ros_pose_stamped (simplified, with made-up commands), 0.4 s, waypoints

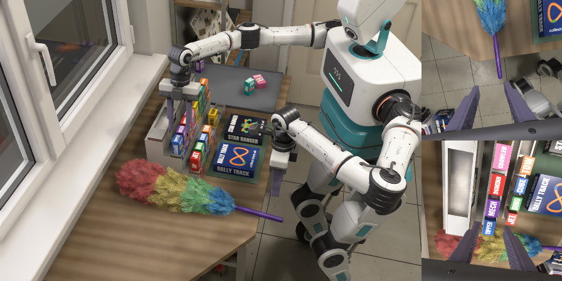R 639 -106 195, 9 19 -98, -91 42 -1, 48. L 397 223 197, 0 0 -100, -45 -89 0, 50. Base. Camera 785 1121 1255, -15 -72 -67, -98 21 -1
right_pose: {position: {x: 0.6392, y: -0.1060, z: 0.1950}, orientation: {x: -0.537, y: 0.837, z: 0.055, w: 0.091}}
right_gripper: {position: 0.0483}
left_pose: {position: {x: 0.3969, y: 0.2227, z: 0.1972}, orientation: {x: 0.973, y: -0.231, z: 0.001, w: 0.002}}
left_gripper: {position: 0.0504}
base: {forward: 0.0000, left: 0.0000, turn_left: 0.000}

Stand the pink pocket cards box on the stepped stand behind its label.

right_pose: {position: {x: 0.5270, y: -0.2257, z: 0.1881}, orientation: {x: -0.591, y: 0.797, z: 0.076, w: 0.102}}
left_pose: {position: {x: 0.3969, y: 0.2224, z: 0.1974}, orientation: {x: 0.973, y: -0.231, z: 0.001, w: 0.001}}
base: {forward: -0.0001, left: 0.0000, turn_left: 0.000}
